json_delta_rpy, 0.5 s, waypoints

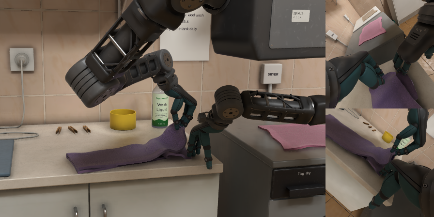R 298 -2 15, 3 1 -100, 100 -8 2, 94, tips 15 -8 124, 21 99 126, 4 102 125, -12 103 121. L 416 -13 84, 0 11 -99, 9 99 11, 1, tips 15 -30 124, 21 -46 124, 4 -48 126, -13 -47 121. Base. Camera -762 771 463, 83 -50 -22, -51 -86 3

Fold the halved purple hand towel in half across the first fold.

{"right": {"position": {"x": 2.5, "y": -32.5, "z": -2.4}, "rotation": {"roll": -0.3, "pitch": 0.6, "yaw": -0.1}, "grip": 0.96, "thumb": {"thumb_x": 0.0, "thumb_y": 0.7, "thumb_z": 0.2}, "index": {"index_x": -1.1, "index_y": -3.1, "index_z": 0.4}, "middle": {"middle_x": 0.0, "middle_y": 0.2, "middle_z": 0.0}, "ring": {"ring_x": 0.1, "ring_y": -0.7, "ring_z": 0.3}}, "left": {"position": {"x": 0.0, "y": 0.1, "z": 0.0}, "grip": 0.00, "thumb": {"thumb_x": 6.0, "thumb_y": -40.3, "thumb_z": -19.9}, "index": {"index_x": -3.3, "index_y": 22.1, "index_z": -12.4}, "middle": {"middle_x": 1.6, "middle_y": 12.5, "middle_z": -7.4}, "ring": {"ring_x": 0.0, "ring_y": 0.3, "ring_z": -0.1}}, "base": {"forward": 0.0, "left": 0.1, "turn_left": 0.0}}
